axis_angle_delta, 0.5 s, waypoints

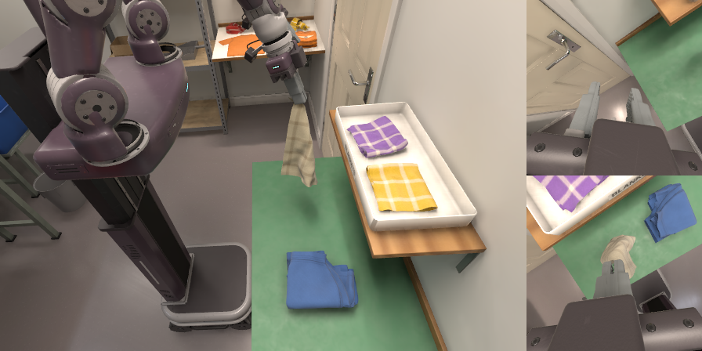R 444 0 1252, 35 -13 -93, -37 -93 -1, 2. L 448 289 1259, 62 -5 -78, -57 -72 -41, 36. Base. Camera 371 -630 1653, -4 68 -73, 100 -2 -7

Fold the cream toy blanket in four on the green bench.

right position: 0.0 0.0 0.0; gripper: 0.1
left position: 0.0 0.0 0.0
base: 0.0 0.0 0.0
